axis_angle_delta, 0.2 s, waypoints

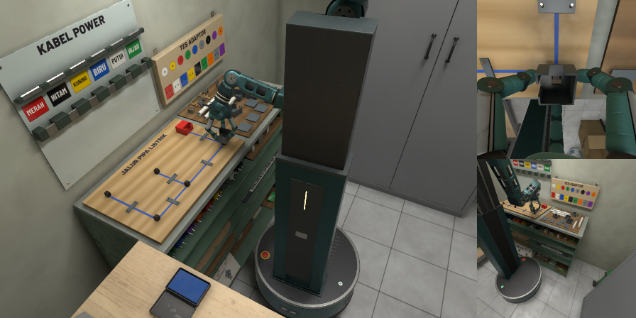R 9 416 931, 1 0 -100, 83 -56 1, 58, tips 0 -39 152, 34 19 152, -30 17 151. Base. Camera -949 -163 1823, 64 35 -68, 42 -90 -6

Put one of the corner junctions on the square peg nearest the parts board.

position: 0.0 0.1 -0.8; rotation: -0.42 0.30 -0.85 0.6; gripper: 4.4; thumb: 0.0 1.5 -0.4; index: -1.9 -1.3 -0.7; middle: 1.5 -0.9 -0.5
base: 0.0 0.0 0.0
